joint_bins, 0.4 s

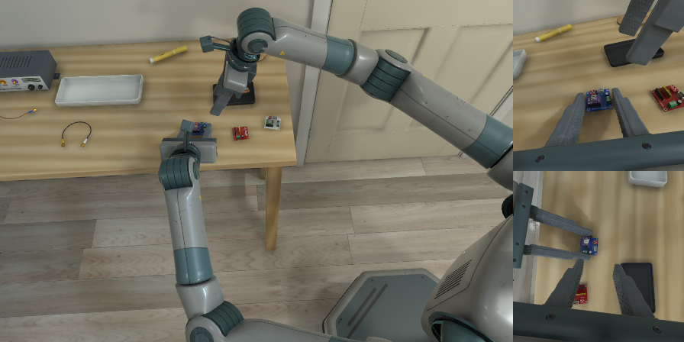R joints 92 4 -59 60 -114 96 11, 801 31 99, 35 20 -91, 62 -79 7, 50. L joints 63 27 -40 86 -111 64 -10, 827 89 17, 56 -64 -53, -76 -65 0, 46. Torso joints 456. Camera 275 446 865, 35 -37 -86, -74 -67 -2

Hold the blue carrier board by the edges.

128 128 128 128 128 128 128 100 131 128 128 128 129 131 129 64 128
